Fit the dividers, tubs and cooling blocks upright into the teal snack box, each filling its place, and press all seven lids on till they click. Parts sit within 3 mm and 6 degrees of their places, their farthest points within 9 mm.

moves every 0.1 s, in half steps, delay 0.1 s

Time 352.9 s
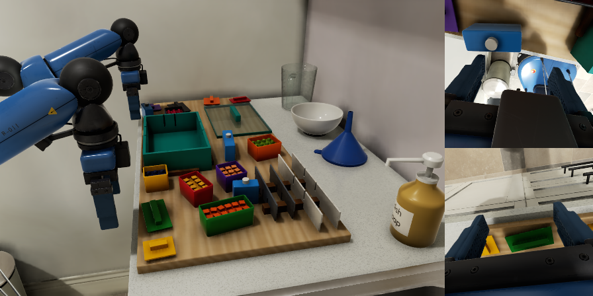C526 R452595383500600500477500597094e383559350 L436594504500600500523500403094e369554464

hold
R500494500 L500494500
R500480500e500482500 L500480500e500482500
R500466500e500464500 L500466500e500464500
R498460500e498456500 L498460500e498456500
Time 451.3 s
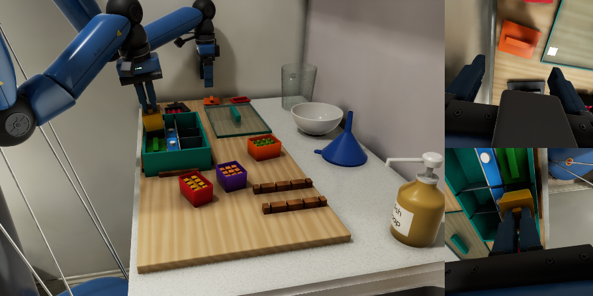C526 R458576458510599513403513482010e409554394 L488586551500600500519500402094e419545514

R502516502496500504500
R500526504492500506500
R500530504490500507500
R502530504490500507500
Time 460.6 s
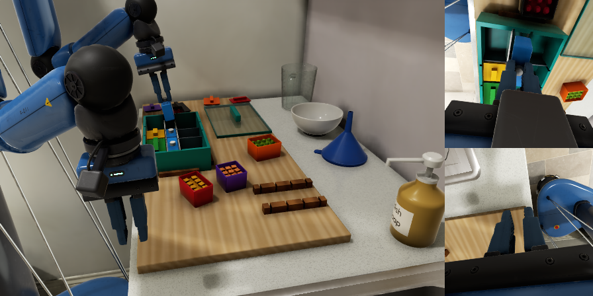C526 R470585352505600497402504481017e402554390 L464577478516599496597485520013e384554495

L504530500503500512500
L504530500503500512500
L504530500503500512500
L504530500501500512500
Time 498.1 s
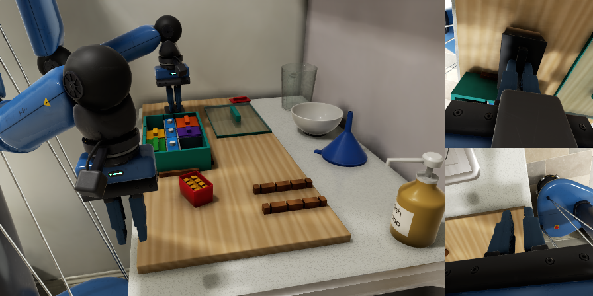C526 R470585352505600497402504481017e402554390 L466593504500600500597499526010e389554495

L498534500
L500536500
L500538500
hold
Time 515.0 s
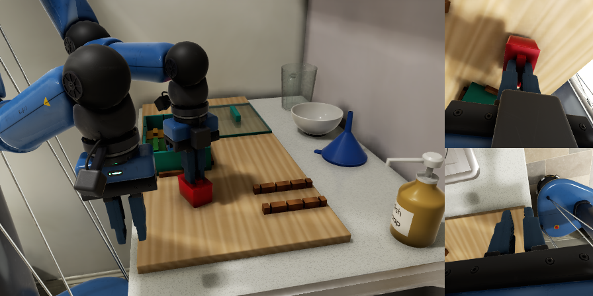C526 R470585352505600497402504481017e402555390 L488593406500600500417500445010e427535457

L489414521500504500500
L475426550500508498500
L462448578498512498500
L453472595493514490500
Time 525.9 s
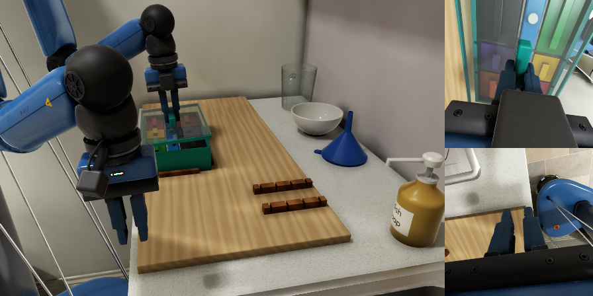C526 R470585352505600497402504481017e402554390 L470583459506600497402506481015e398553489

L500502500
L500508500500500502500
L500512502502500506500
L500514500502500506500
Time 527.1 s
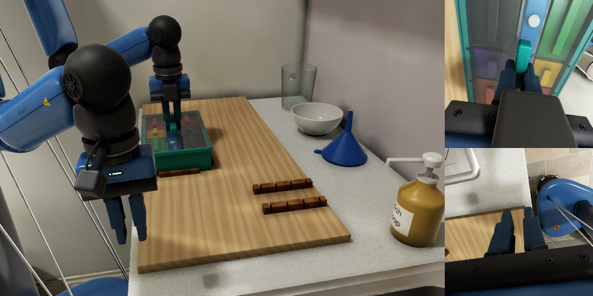C526 R470584352505600497402504481017e402554390 L471588459500600500402500481015e400553488

L498538500
L498538500
L498540500
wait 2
L498528500
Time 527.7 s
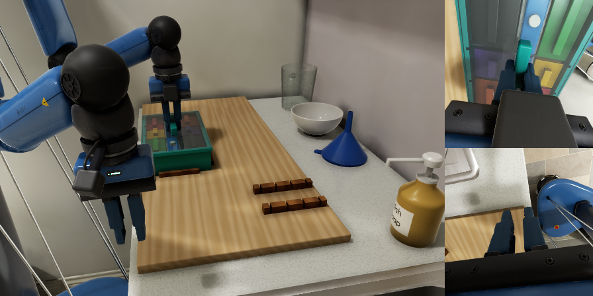C526 R469584352505600497402504481017e402554390 L471589459501600500402501481015e400553488

L498518500
L498510500
L498504500500500500525
L498502500
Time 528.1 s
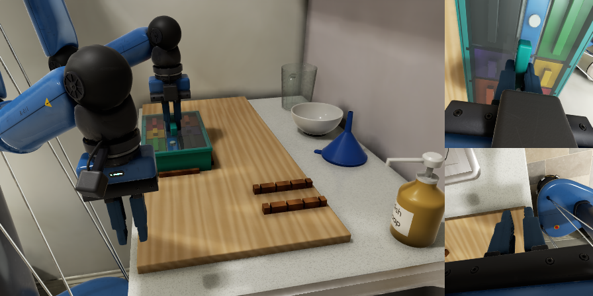C526 R470585352505600497402504481017e402555390 L471589459500600500402500481015e400553488

hold
hold
hold
hold
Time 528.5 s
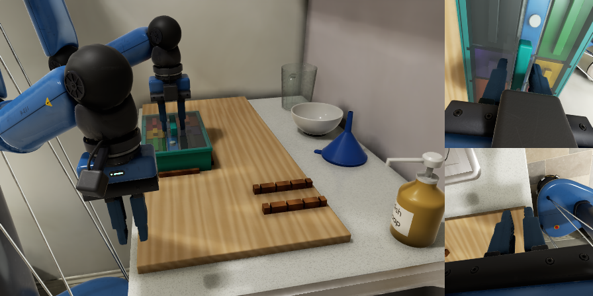C526 R470584352505600497402504481017e402554390 L471589459501600500402501481040e400553488

L498500498
L498492500
L498480500498500498500
L500464500495500490500
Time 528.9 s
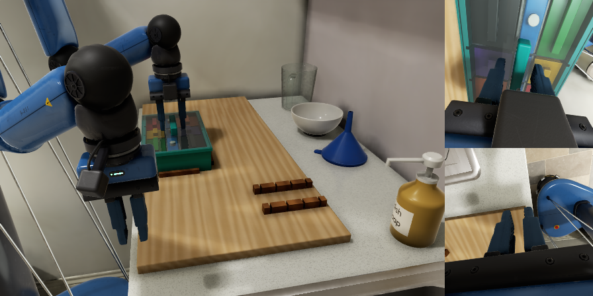C526 R470585352505600497402504481017e402554390 L470587459501600500402501481040e400553488

L498454504493500482500
L493462518495500484500
L488476541497500490500
L480490573500500494500
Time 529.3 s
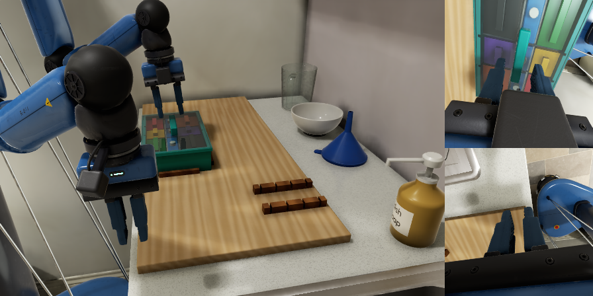C526 R470585352505600497402504481017e402554390 L469579462511599496402510481040e396554490

L474498602504500496500
L471502616
L471502618506500500500
L472500604
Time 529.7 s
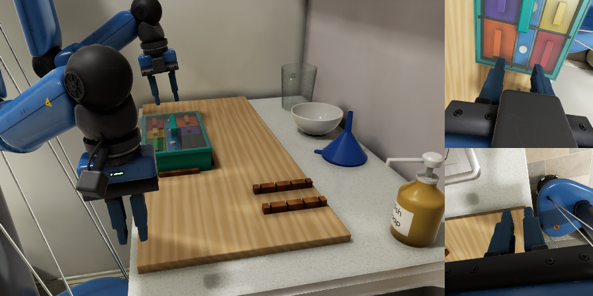C526 R470585352505600497402504481017e402554390 L464578484514599497403513481040e385554494

L477500583506500500500
L487500553
L495500526504498502500
L499502510
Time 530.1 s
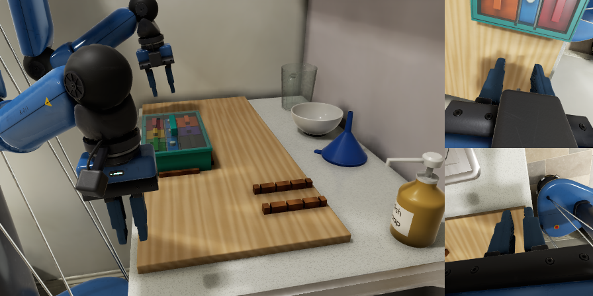C526 R470585352505600497402504481017e402554390 L460578500514599500403514481040e380554494

hold
hold
hold
hold
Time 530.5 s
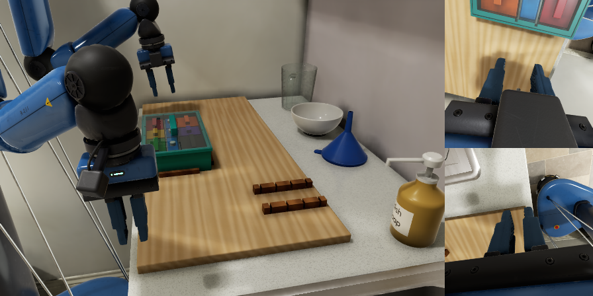C526 R470585352505600497402504481017e402554390 L460578500513599501403513481040e380554494

hold
hold
hold
hold
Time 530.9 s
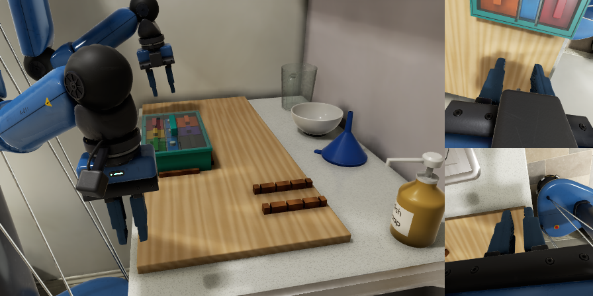C526 R470585352505600497402504481017e402554390 L460578500513599501403513481040e380554494

done
